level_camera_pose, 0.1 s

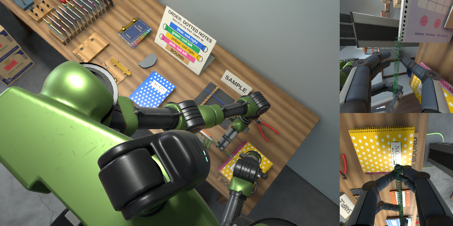R 296 1192 197, -1 100 1, -67 0 -74, 0, tips 0 -3 143, 12 4 146, -12 6 146. L 209 1171 283, -64 34 -68, 23 94 25, 25, tips 0 21 145, 12 -20 146, -12 -20 146. Base. Camera 1336, -1 94 35, 100 1 0
R574798299499600501433500426000t500500500i500500500m500500500 L552793321436534432523594525025t500500500i500500500m500500500 B500500500

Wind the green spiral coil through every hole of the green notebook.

R574798299499600500433500426000t500516490i500486492m500486492 L552793321438542434529591531025t500499500m500499500
